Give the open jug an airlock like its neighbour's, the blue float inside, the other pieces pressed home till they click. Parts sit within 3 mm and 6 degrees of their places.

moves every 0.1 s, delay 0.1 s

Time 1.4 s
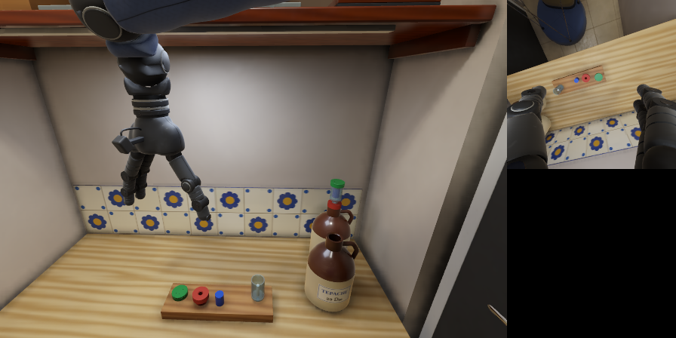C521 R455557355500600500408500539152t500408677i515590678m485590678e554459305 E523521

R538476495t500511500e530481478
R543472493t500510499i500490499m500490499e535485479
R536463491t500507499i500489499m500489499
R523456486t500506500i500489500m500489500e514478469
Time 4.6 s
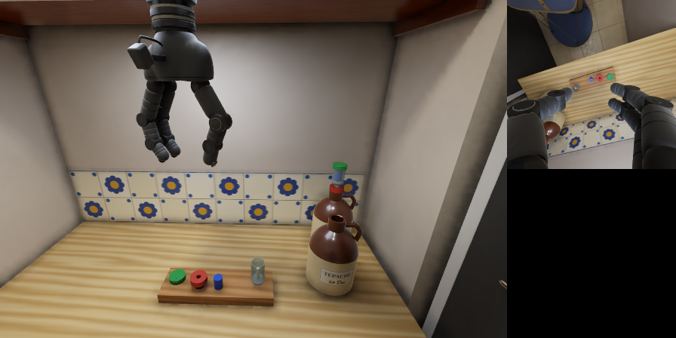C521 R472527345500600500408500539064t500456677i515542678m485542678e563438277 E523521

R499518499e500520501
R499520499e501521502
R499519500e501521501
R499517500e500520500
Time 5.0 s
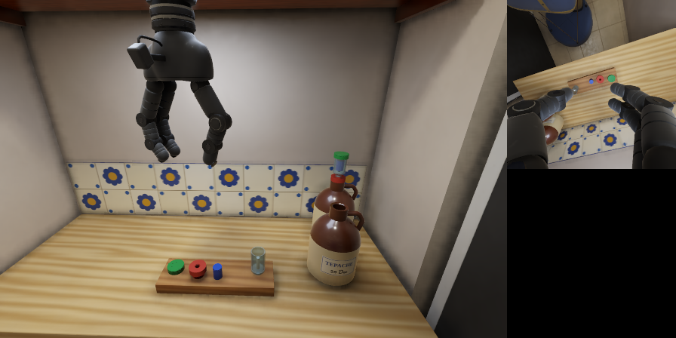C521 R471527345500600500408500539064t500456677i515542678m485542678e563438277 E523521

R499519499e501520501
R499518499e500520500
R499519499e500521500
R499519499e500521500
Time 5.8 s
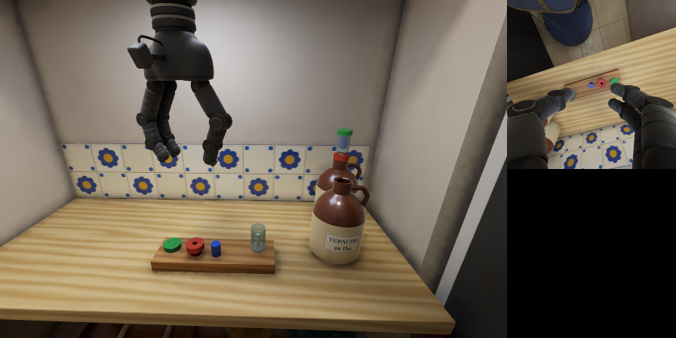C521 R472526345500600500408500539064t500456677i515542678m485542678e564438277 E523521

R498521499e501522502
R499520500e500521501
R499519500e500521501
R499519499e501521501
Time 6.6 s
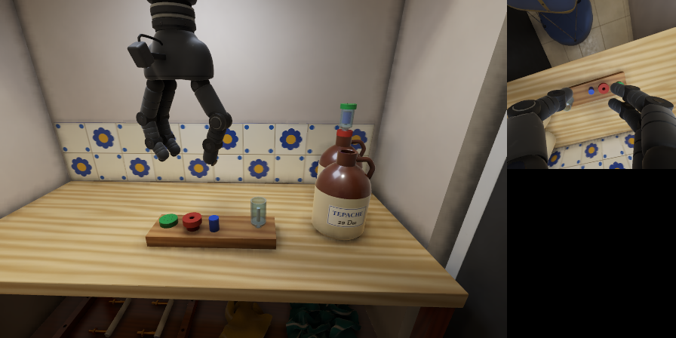C521 R472526345500600500408500539064t500456677i515542678m485542678e563438277 E523521

R499519499e501521501
R499519500e501521501
R499519500e500521501
R499517499e500520499
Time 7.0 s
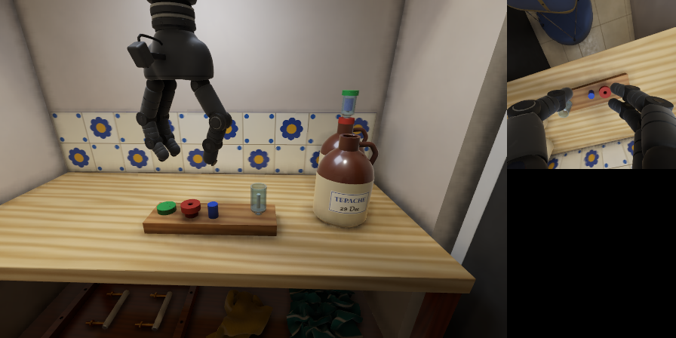C521 R472526345500600500408500539064t500456677i515542678m485542678e563438277 E523521

R499514499e498519497
R499510499e498514497
R499506499e499508499
hold
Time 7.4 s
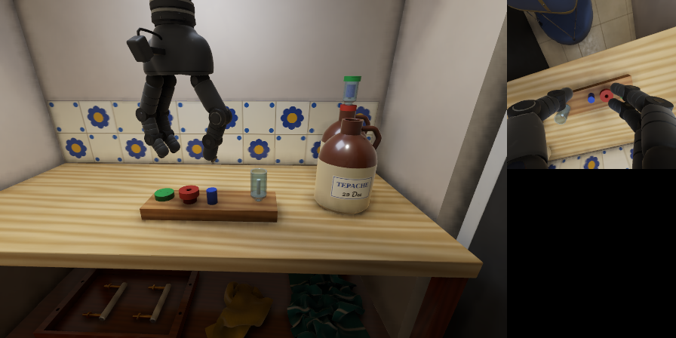C521 R472524345500600500408500539064t500456677i515542678m485542678e563437276 E523521

hold
hold
B500503496
B499512486
B498524472
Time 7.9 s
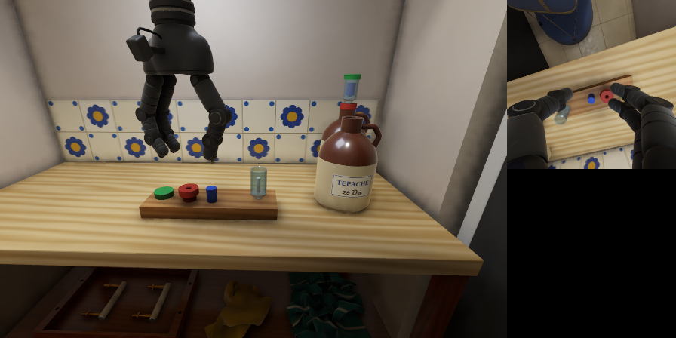C521 R472524345500600500408500539064t500456677i515542678m485542678e562437276 E523521

B498535458
B498545446
B497552438
B497557432
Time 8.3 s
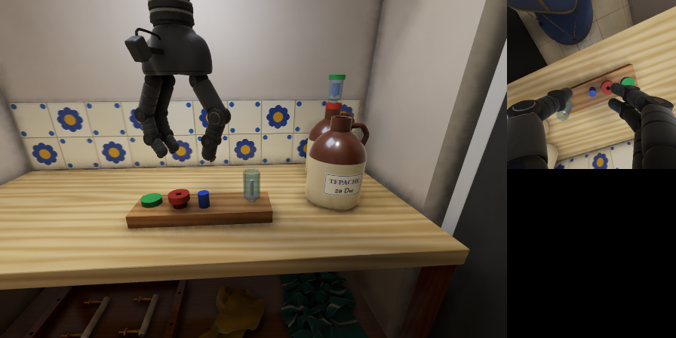C521 R471524345500600500408500539064t500456677i515542678m485542678e562437276 E523521

B498562427
B498561427
B498559429
B498554436
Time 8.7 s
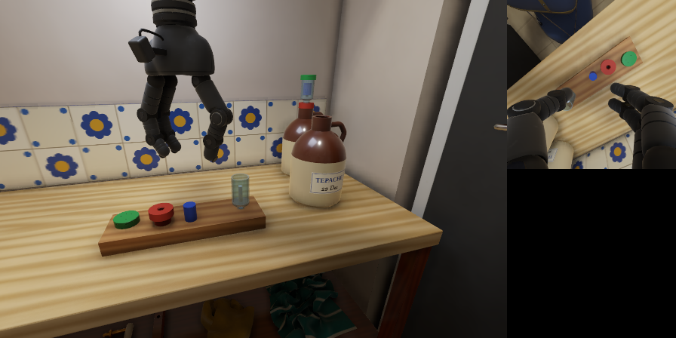C521 R472525346500600500408500539064t500456677i515542678m485542678e563437276 E523521

B498548443
B498539453
B498528466
B499517481
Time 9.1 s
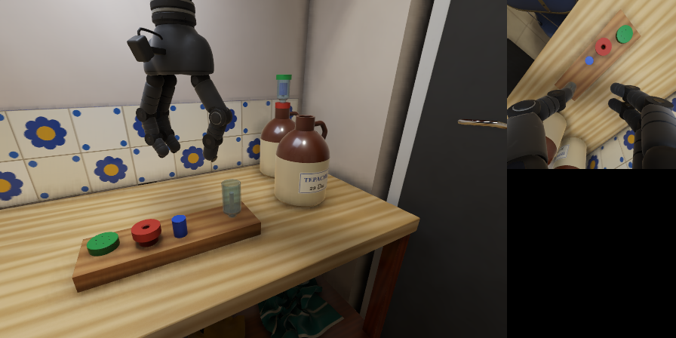C521 R472525345500600500408500539064t500456677i515542678m485542678e563437276 E523521

hold
hold
hold
hold
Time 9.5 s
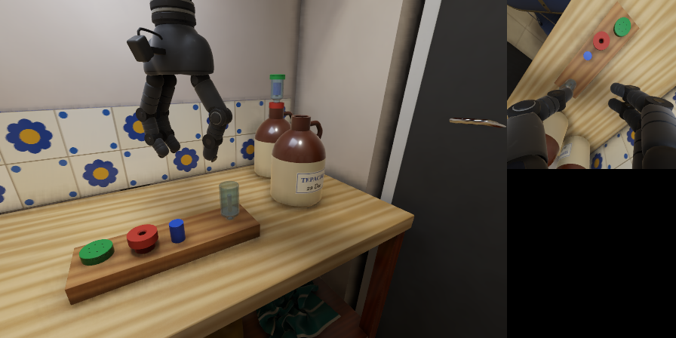C521 R472525345500600500408500539064t500456677i515542678m485542678e563437276 E523521

hold
hold
R502500500500502500500
R508502500500506500500e506498496
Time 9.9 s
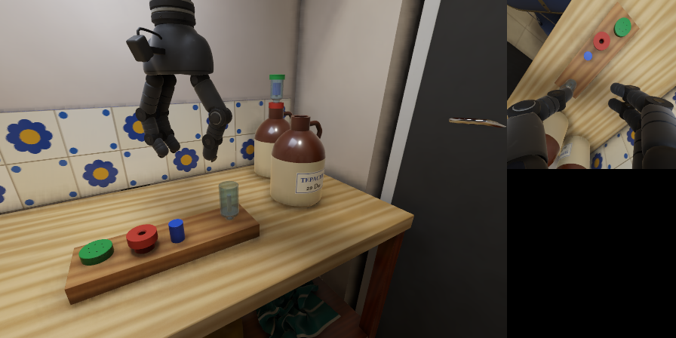C521 R472524345500600500408500539064t500456677i515542678m485542678e563437276 E523521

R515505500500511500500e510496491
R519507499501514500500e514495489
R522507499501516500500e516495488
R522507499500516500500e515495488
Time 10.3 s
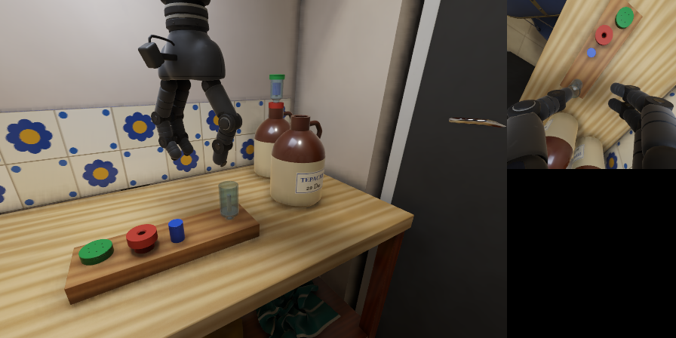C521 R478527345500600500414500552064t500456677i515542678m485542678e567435272 E523521

R519507498500515500500e514496489
R513506498500511500500e510498491
R507503498500506500500e506499495
hold
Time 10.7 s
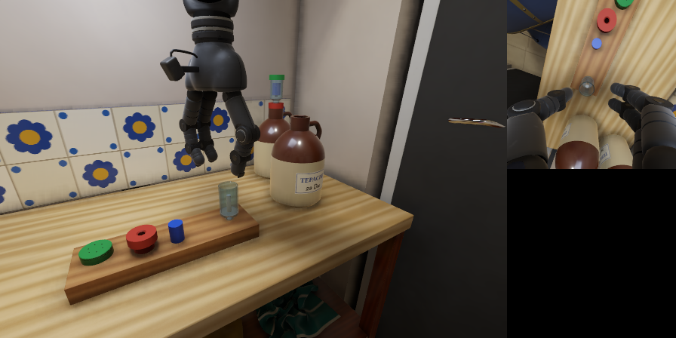C521 R486530345500600500427500569064t500456677i515542678m485542678e572434267 E523521

hold
hold
hold
R499500499t500501500i500499500m500499500
R502504499t500505500i500495500m500495500
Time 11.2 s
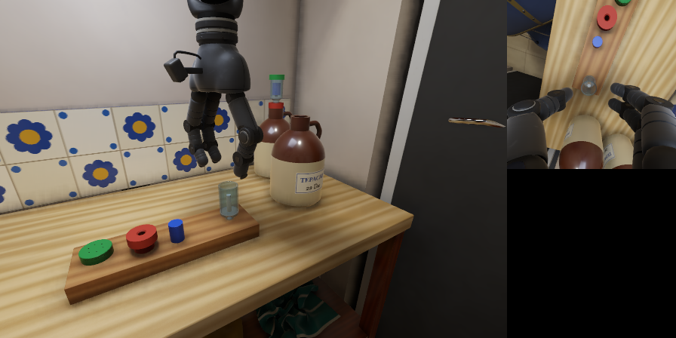C521 R487530345500600500429500570064t500456677i515542678m485542678e573433267 E523521

R505509498
R504514498t500505500i500495500m500495500
R502516499t500505500i500495500m500495500
R500519499t500506500i500495500m500495500
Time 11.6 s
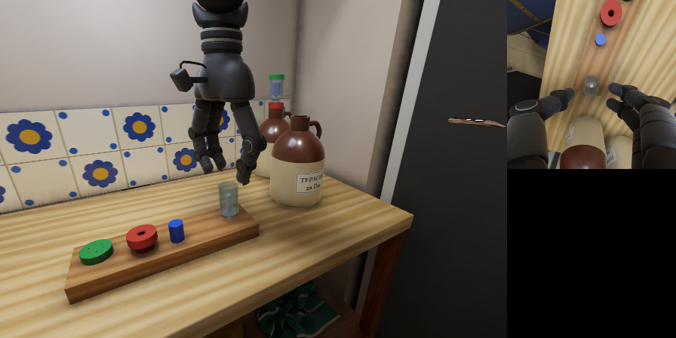C521 R488534344500600500429500570055t500460677i515538678m485538678e576435269 E523521

R499520499t500506500i500495500m500495500e506507511
R499519499t500506500i500495500m500495500e504506510
R499517499t500506500i500495500m500495500e504507511
R499514500t500506500i500495500m500495500e504506510
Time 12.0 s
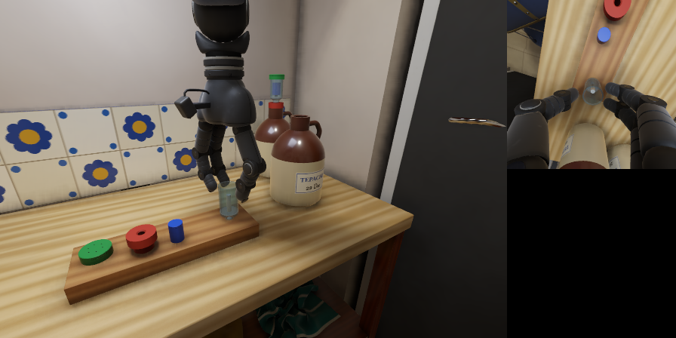C521 R489543344500600500429500570043t500467677i515532678m485532678e578437273 E523521

R499510500t500506500i500495500m500495500e503504507
Rt500506500i500495500m500495500
Rt500506500i500495500m500495500
Rt500506500i500495500m500495500
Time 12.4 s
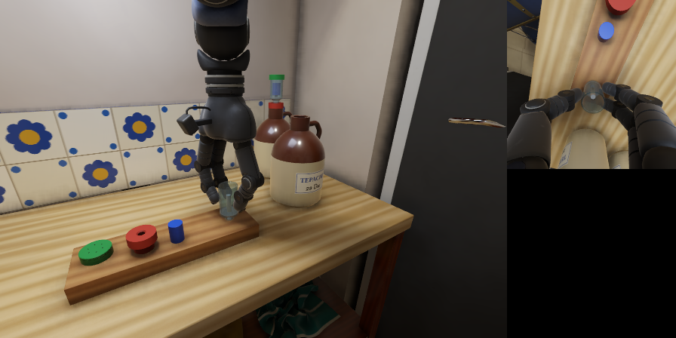C521 R489548344500600500429500570030t500474677i515527678m485527678e579439276 E523521

Rt500500499i500501500m500495500
Rt500506498i500496499m500497499
Rt500515494i500489496m500490496
Rt500523490i500483494m500485494
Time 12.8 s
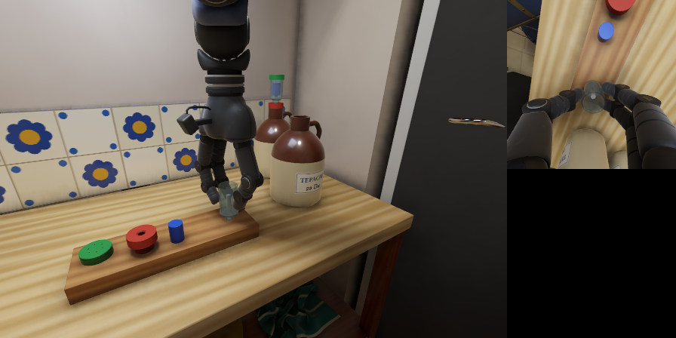C521 R489548344500600500429500570028t500475677i515526678m485524678e579439276 E523521

Rt500518493i500486496m500488496
Ri500486496m500488496
hold
R499500500
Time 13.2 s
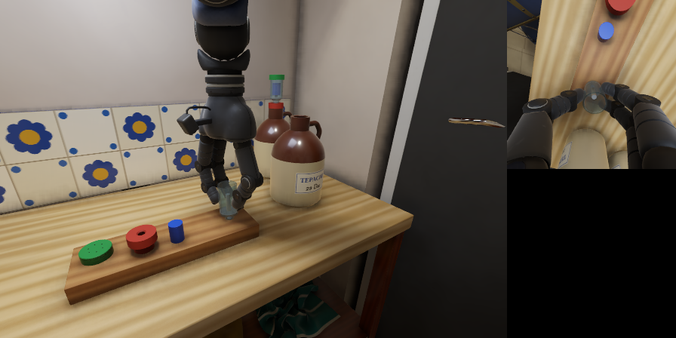C521 R489548344500600500429500570024t500478676i515525678m485524678e579439276 E523521

hold
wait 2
R499495500
R499490500
R498483499
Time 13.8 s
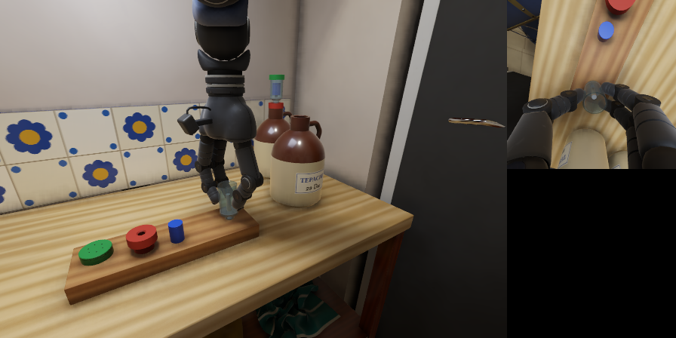C521 R489547344500600500429500570024t500478676i515525678m485524678e579439276 E523521

R498477499
R497473498e493491485
R493474495e490491485
R482478488e487493489
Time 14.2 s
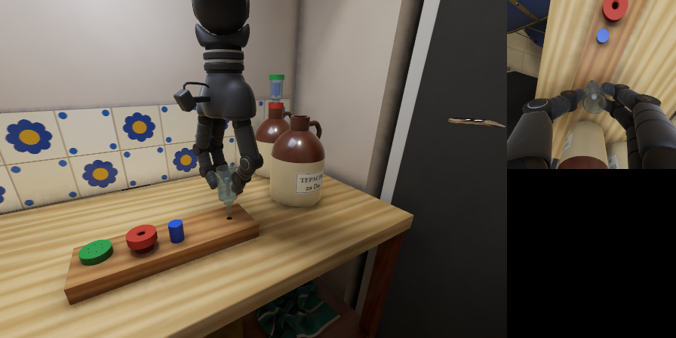C521 R489538344500600500429500570024t500478676i515525678m485524678e577436271 E523521

R471483482e484495494
R465491478500501500500e483497499
R462498476e483499504
R462501476t500517494i500485495m500486495e483501507
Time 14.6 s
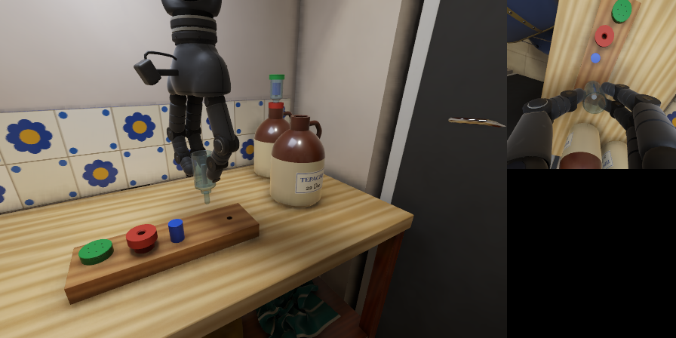C521 R478531337500600500429500571024t500478676i515525678m485524678e571433267 E523521

R463502476t500518493i500484494m500485495e482502507
R468501478t500520492i500483494e487504510
R475500480t500521492i500482494m500484494e493509518
R484501486e498509518
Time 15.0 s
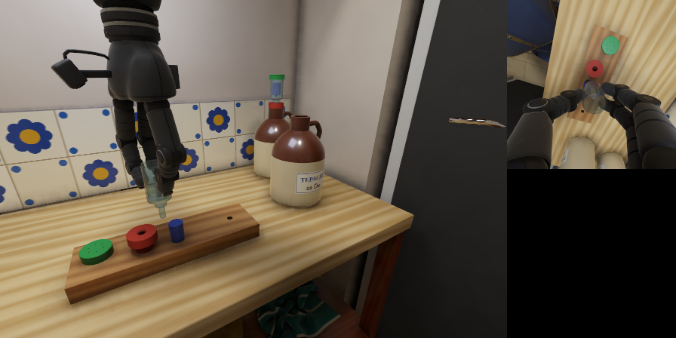C521 R463532327500600501429500571024t500478676i515525678m485523678e563434270 E523521

R490502491m500483494
R494502495t500523491i500481494m500482494
hold
hold
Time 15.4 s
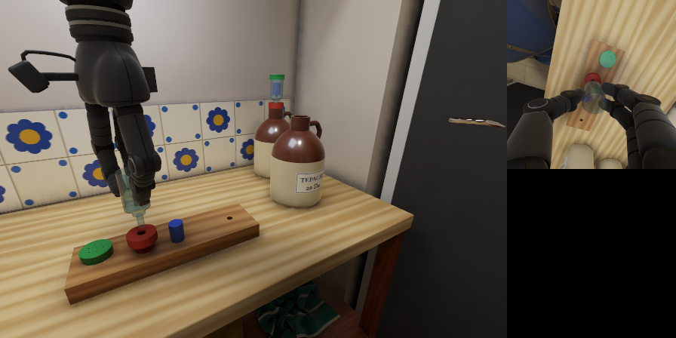C521 R458533323500600500429500571024t500478676i515525678m485523677e562436274 E523521

Ri500480493
hold
hold
R499502499
R499504499501500501500
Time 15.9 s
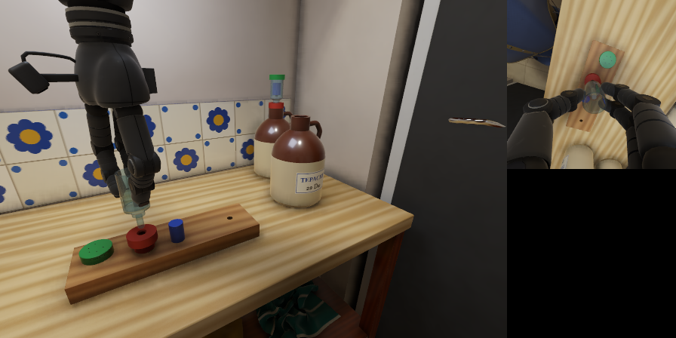C521 R458533323500600500429500571024t500478676i515525678m485523678e562436274 E523521

R499508499
R500510499
R499510499
R499509499
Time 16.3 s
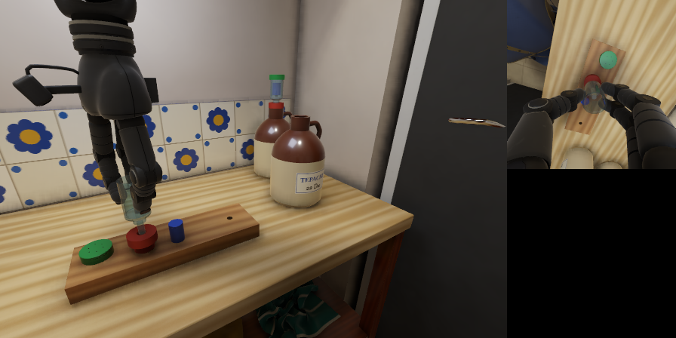C521 R458536323499600501429498571024t500478676i515525678m485523678e564438277 E523521

R499507499
R499505500
hold
hold
